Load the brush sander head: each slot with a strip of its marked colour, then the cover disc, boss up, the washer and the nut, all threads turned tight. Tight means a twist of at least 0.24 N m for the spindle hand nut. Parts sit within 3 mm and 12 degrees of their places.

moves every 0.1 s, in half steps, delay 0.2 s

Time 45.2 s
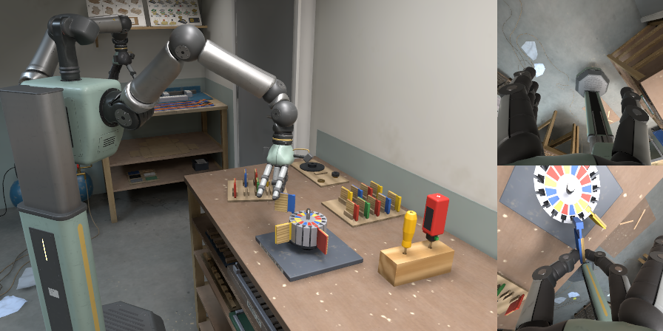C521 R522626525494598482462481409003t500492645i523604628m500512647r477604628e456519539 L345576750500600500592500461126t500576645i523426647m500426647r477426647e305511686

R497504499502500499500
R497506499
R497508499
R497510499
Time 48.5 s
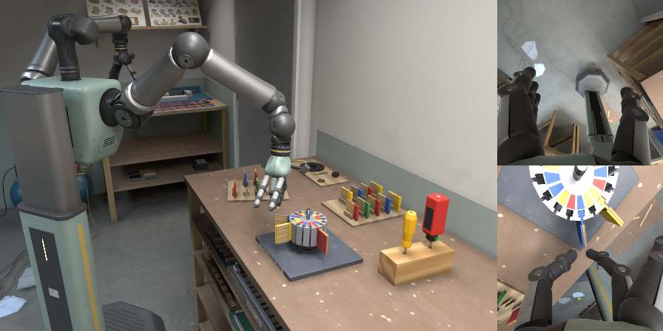C521 R519635533493599484454483413017t500484645i523603628m500518647r477603628e457522537 L345576750500600500592500461126t500576645i523426647m500426647r477426647e304511686

R455502612503544501500
R453506613503548501500
R455506610500550500500
R453506613500550500500
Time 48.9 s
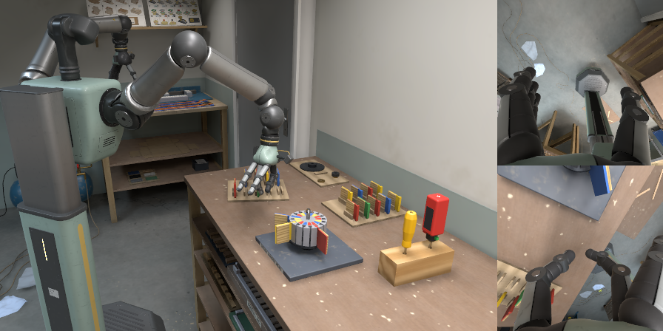C521 R508635560489599488428484433016t500483645i523603629m500516647r477603629e458524536 L345576750500600500592500461126t500576645i523426647m500426647r477426647e305511686

R453506613502550499500
R453508613502550499500
R455506610502548499500
R455508612500544500500e541532535
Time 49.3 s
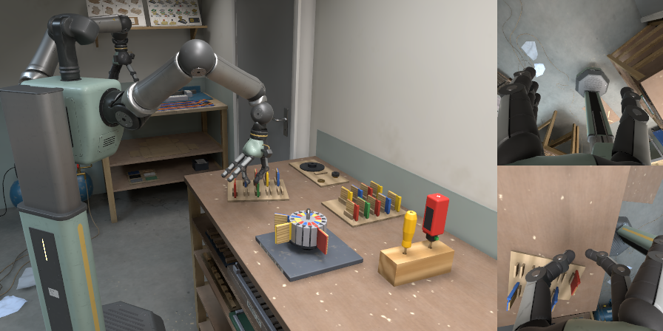C521 R500636582486599493410484460015t500483645i523603629m500516647r477603629e465531537 L345576750500600500592500461126t500576645i523426647m500426647r477426647e304511686

R456510609500538500500e544534544
R455514606500532500500e542530551
R461520591502524499500e538530551
R470526569502514499500e534536544
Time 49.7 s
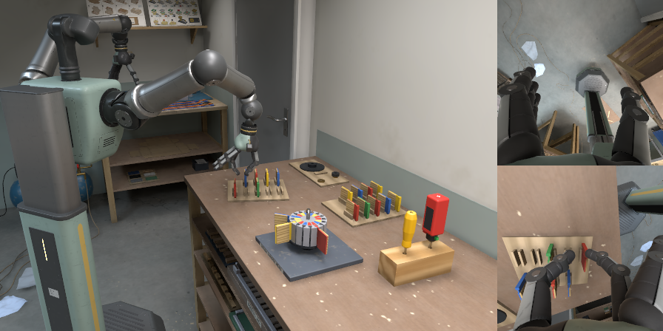C521 R490639606485599497402484489015t500483645i523603629m500516647r477603629e473538546 L345576750500600500592500461126t500576645i523426647m500426647r477426647e305511686

R482524540
R491522516
R496512501
hold
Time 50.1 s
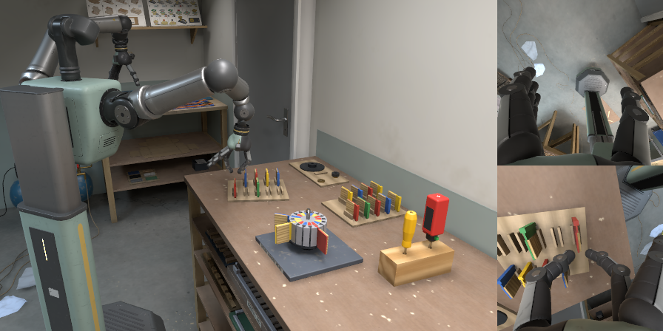C521 R485645619485599499401485498015t500483645i523603629m500516647r477603629e479544552 L345576750500600500592500461126t500576645i523426647m500426647r477426647e305511686

hold
hold
R497506499500498500500
R497514499
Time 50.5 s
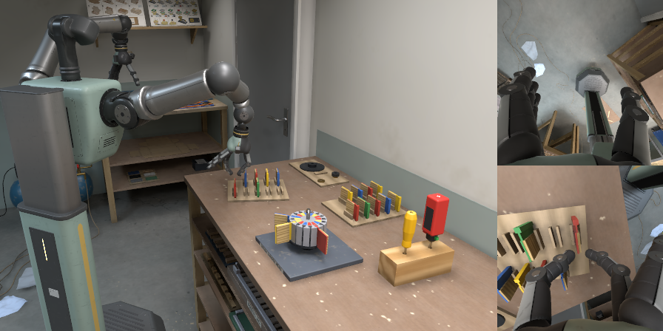C521 R485645619485599500401485498015t500483645i523603629m500516647r477603629e479545552 L345576750500600500592500461126t500576645i523426647m500426647r477426647e305511686

R497526499500498500500
R496534501
R496530499500498500500
R497518499
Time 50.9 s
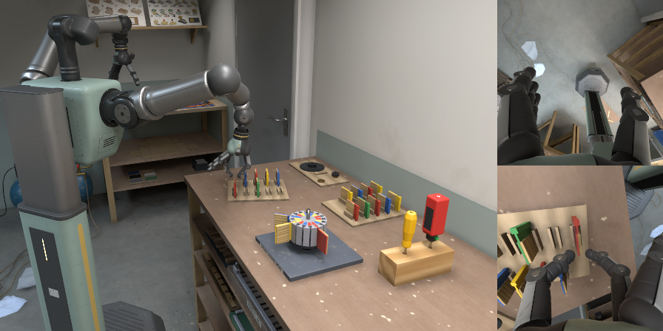C521 R485650619484599499401484497015t500483645i523603629m500516647r477603629e480548554 L345576750500600500592500461126t500576645i523426647m500426647r477426647e305511686

R497508499
hold
hold
hold
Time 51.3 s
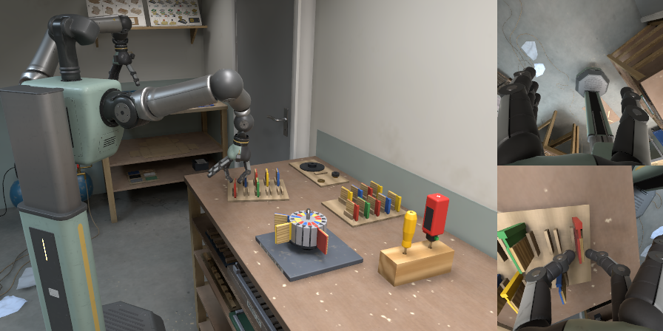C521 R485654619484599499401484496015t500483645i523603629m500516647r477603629e481550554 L345576750500600500592500461126t500576645i523426647m500426647r477426647e305511686

Rt500508500i500501499m500489498r500501499
hold
Rt500507500m500490498
Rt500505499m500493497
Rt500507498m500489495
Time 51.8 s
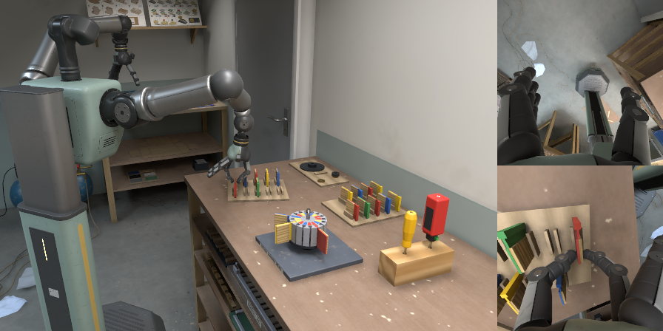C521 R485654619484599499401484496005t500487646i523604628m500510647r477604628e481550554 L345576750500600500592500461126t500576645i523426647m500426647r477426647e305511686

Rt500510497m500487494
Rt500512496m500487494
Rt500514494
Rt500515493
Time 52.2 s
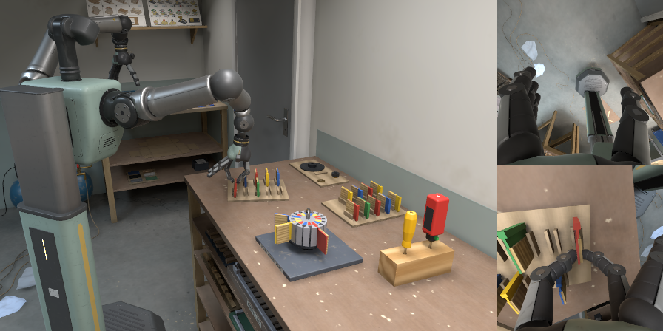C521 R485654619484599499401484496003t500489646i523604628m500509646r477604628e481550554 L345576750500600500592500461126t500576645i523426647m500426647r477426647e305511686

hold
hold
R497484499
R497468499
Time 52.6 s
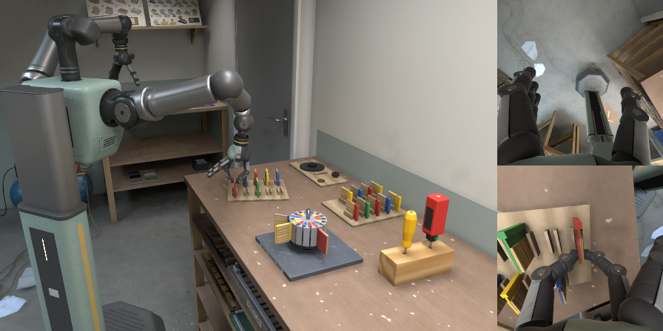C521 R485654619484599499401484496003t500490645i523604628m500511647r477604628e481550554 L345576750500600500592500461126t500576645i523426647m500426647r477426647e305511686

R497444497
R496424495500502500500
R497414491500512500500e468428492
R501414483500526500500e458424482
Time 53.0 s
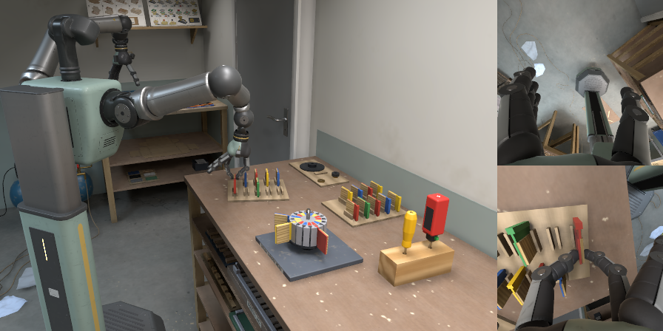C521 R485645619485599499401485496003t500491645i523604628m500511647r477604628e478544552 L345576750500600500592500461126t500576645i523426647m500426647r477426647e305511686

R511424456500544500500e452442457
R519436430501562502500e446464432
R528454406501580502500e436478416
R530472395500590500500
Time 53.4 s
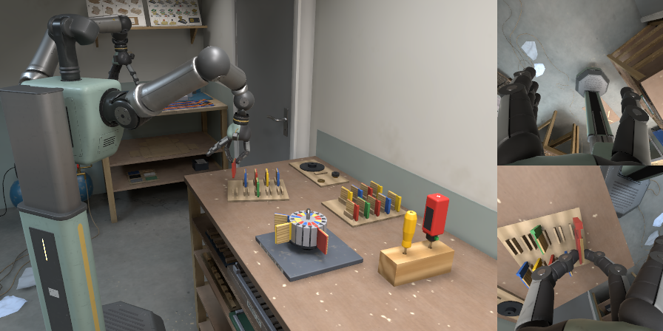C521 R488627611485599504405484527003t500491645i523604628m500511647r477604628e467530542 L345576751500600500592500461126t500576645i523426647m500426647r477426647e304511686

R530484395500596500500
R528492400498596501500
R526498407498594501500
R524500414500594500500
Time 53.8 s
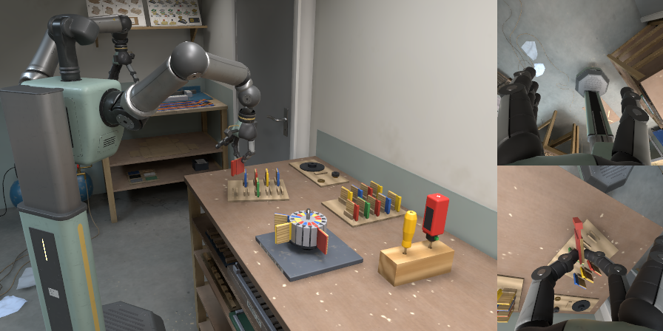C521 R495623589491599514445483582003t500491645i523604628m500511647r477604628e452530524 L345576750500600500592500461126t500576645i523426647m500426647r477426647e305511686

R523500416500594500500
R523498416500594500500
R522498415500596500500
R523498416500596500500
